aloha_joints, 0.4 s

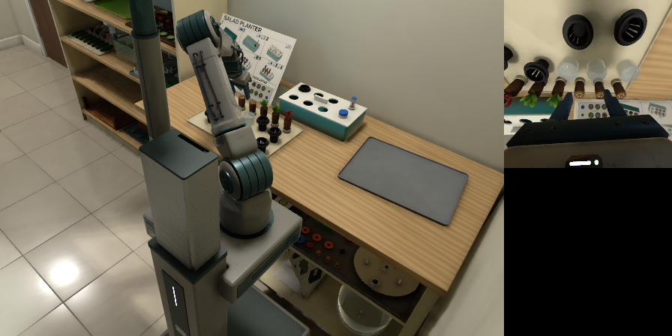R joints -74 42 -38 94 20 33 24, 509 421 121, 37 6 -93, -16 99 0, 59. Torso joints 516. Base. Camera -504 -473 906, 59 47 -66, 65 -76 4
[-1.288, 0.741, -0.656, 1.640, 0.343, 0.582, 0.420, 0.53, 0.516, 0.000, 0.000, 0.000]

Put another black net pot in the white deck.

[-1.475, 0.794, -0.694, 1.646, 0.373, 0.612, 0.557, 0.53, 0.517, 0.000, 0.000, 0.000]
